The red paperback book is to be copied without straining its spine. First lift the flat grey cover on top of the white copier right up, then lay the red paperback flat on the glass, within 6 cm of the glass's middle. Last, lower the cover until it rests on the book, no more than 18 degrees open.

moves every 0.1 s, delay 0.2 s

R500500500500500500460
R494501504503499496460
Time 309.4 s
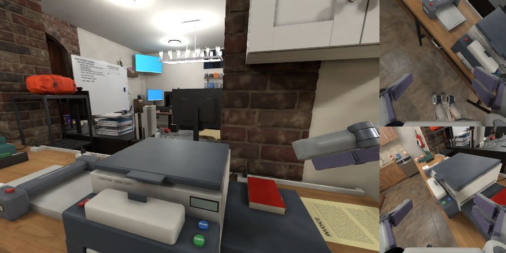C511 R538522298427546551567532567120e616552279 L418521257492584553583475551120e400505171

R485504510507498490460
R478505515510497486500
R475505517512497485460
R474504517512497485469
R473505517512497485500
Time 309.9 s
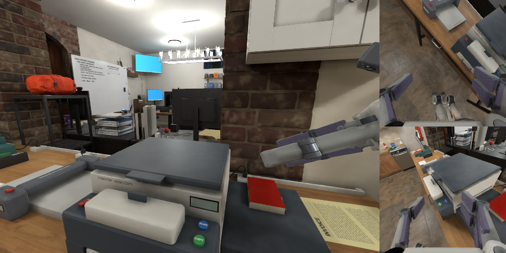C511 R532523302432551553568515572079e615546280 L418521257492584553583475551120e400505171

R472505517512496485500
R471506517512496485500
R470507517512496485500
R470509516512497485500
R470511514512497486500
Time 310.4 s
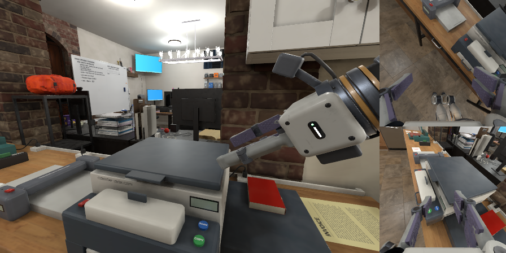C511 R518526311444557560563482576050e609529285 L418521257492584553583476551120e400505171

R470513513512496486500
R470515512512496485500
R471516511513496485500
R473517510512496485500
R474518509512496485500
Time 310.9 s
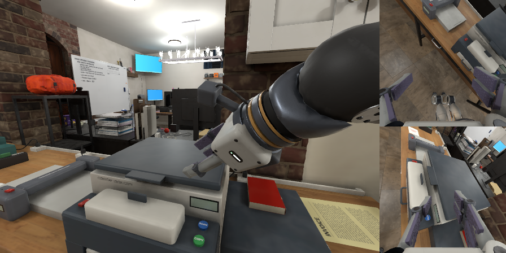C511 R503533318455557569549452572050e596512291 L418521257492584553583476551120e400505171

R475517509512497485500
R476517509512496485500
R477516510512496485500
R478515510512496485500e460491508
R483511507509497488500e468497508
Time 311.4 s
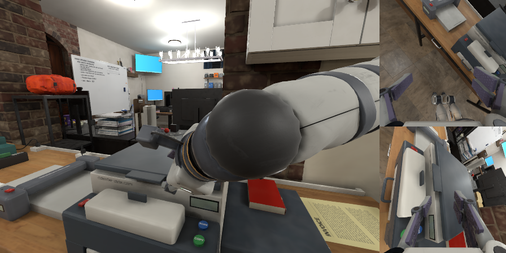C511 R490541323466553578529427562050e576501295 L418521257492584553583475551120e400505171

R491506503
hold
hold
hold
R497505509e498509509
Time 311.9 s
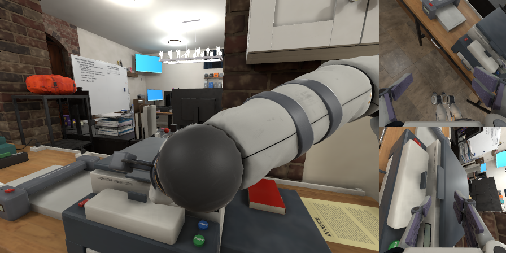C511 R484545325470549582517418555050e564499298 L418521256492584553583475551120e400505171

R494510516e496517516
R493514521e495523520
R493511519e496522517
R496496513e501511508
R499481507501500500500
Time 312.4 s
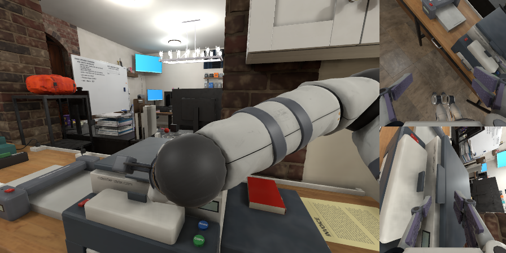C511 R482549331470549582517418555050e563505303 L418521257492584553583475551120e400505171

R500467503502500500500
R501459503504500500500
R502451505504501502500
R503445508505502504500
R505442512505503507500
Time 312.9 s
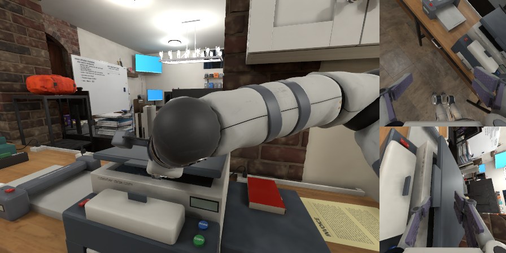C511 R482537334470548582515417554051e564505303 L418521257492584553583475551120e400505171

R506443515506503508500
R508444519507503508500
R509445522507503508500
R510446526507503508500
R511448530508503508500
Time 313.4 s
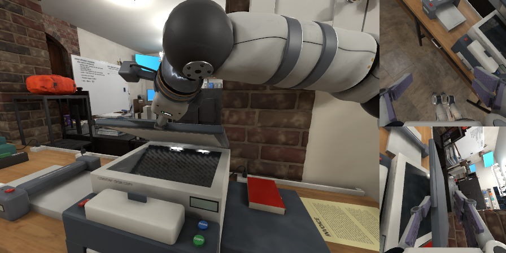C511 R484510341469539587526416547051e568500298 L418522257492584553583475551120e400505171

R512452532509503508500
R513455534509502508500
R514458537509501508500
R515460539509501508500
R515464541509501507500
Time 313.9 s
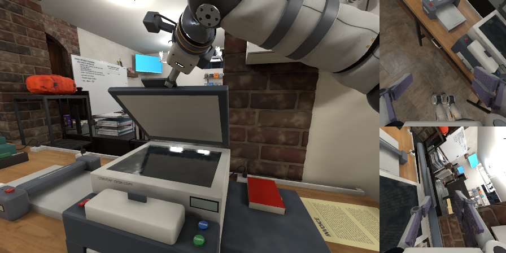C511 R490486356469525592538415536051e569499296 L418522257492584553583475551120e400505171

R516466544510500507500
R517471547511500507500
R518475548511500507500
R518480550510500506500
R517485549510499506500
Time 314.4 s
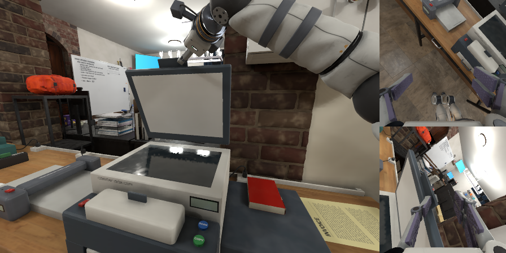C511 R498469378466508594548416524051e568502300 L418521257492584554583475551120e400505171

R515490542509499505500
R512495532507499503500
R507498519504500502500
hold
hold
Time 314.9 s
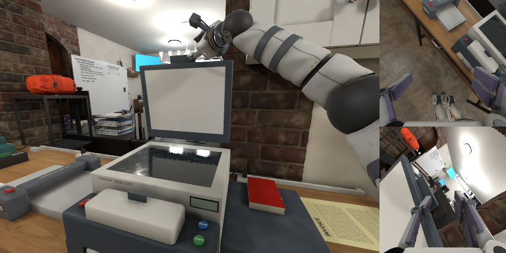C511 R505463398463493593554417515050e564507304 L418522257492584553583475551120e400505171

hold
R502513486495505503500
R505526470490510507500
R508532461488512510500
R509534463487512510500
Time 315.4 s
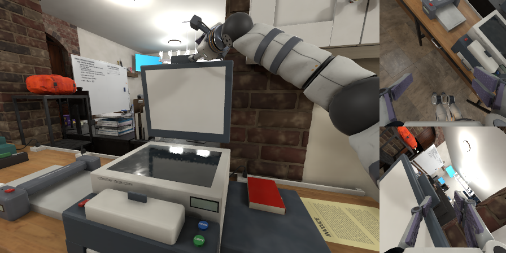C511 R506466395468495595558420515050e565507304 L418522257492584553583475551120e400505170

R511538469486511510500
R514540474486511510540
R519542479486512510540
R522544483486512510540e512504497
R523546486486512510540
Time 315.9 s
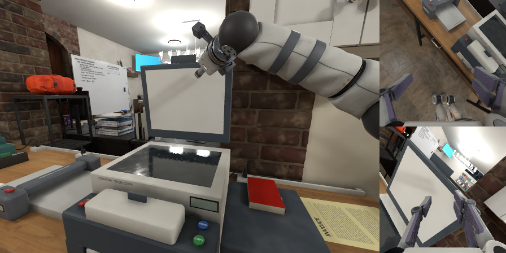C511 R513483379487510599575436517050e576509302 L418522257493584553583475551120e400505171

R525547488486512510540
R525547488485512509533
R525547488485512509500
R525546487485512510500
R526547487486512510500
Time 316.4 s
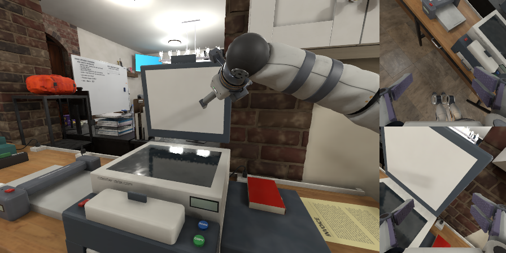C511 R525505373503531595587453513120e583513301 L418521257492584553583475551120e400505171

R526546487486512510500
R526547487486512510500
R525547487485512510500
R525547487486511509500
R525546487486511509500
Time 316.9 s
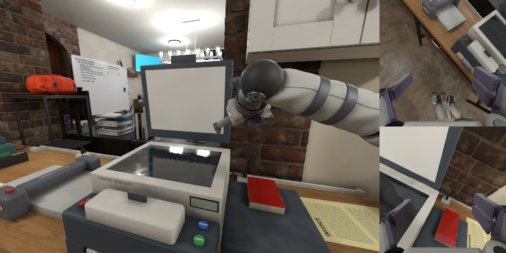C511 R538527367513552584596472502120e591521300 L418521257493584553583475551120e400505171

R525546487486512510500
R525545487486512510500
R525545487486512510500
R524545489486512510500
R522544494487511510500
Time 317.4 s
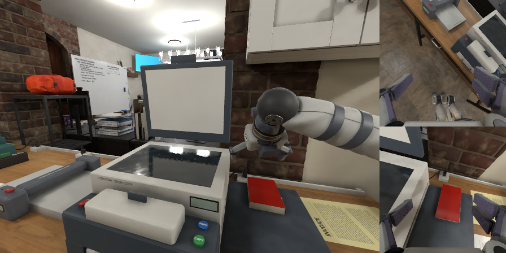C511 R551550360517572567598488488120e599531298 L418521257493584553583475551120e400505171

R517543502488511509500
R513540508488510509500
R507526508492507505500
R503510504497503502500
R499500500
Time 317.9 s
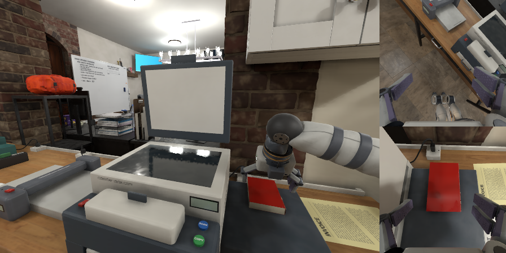C511 R560572360515587547595500470120e604538294 L418521257492584553583475551120e400505171

hold
hold
hold
R502512506500499500500
R504523512
R506529515
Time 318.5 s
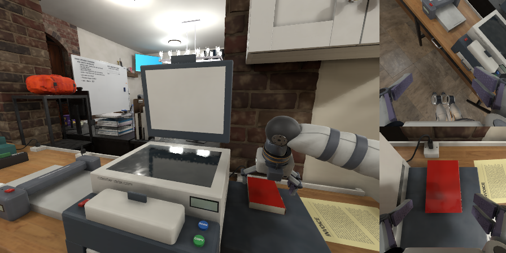C511 R560573361515587546595500469120e604539295 L418521257492584553583475551120e400505171

R505526514
R504521511
R503516508
R502509505
hold
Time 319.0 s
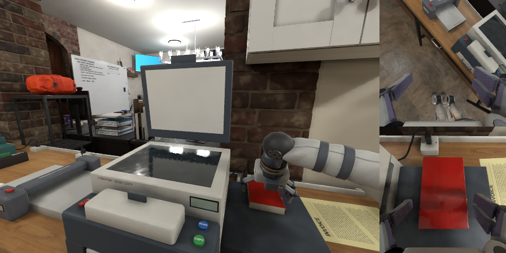C511 R562584367515588546595499470120e604541296 L418521257492584553583475551120e400505171

hold
R500500499500500500460
R500500500500500500460
R500500500500500500460
hold
R500500500500500500460
